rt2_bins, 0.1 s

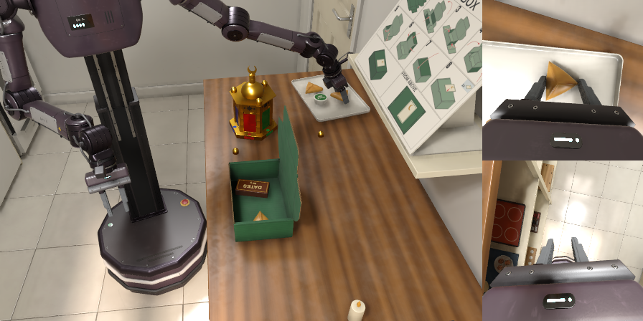R 501 -73 942, 40 0 -92, 0 -100 0, 35. L 180 848 879, 4 41 -91, 100 -10 0, 65. Base. Camera 1338 6 1796, -70 24 -67, 36 93 -4

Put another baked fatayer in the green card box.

0 128 128 128 128 128 128 174 130 125 141 128 128 128 111 128 128 128
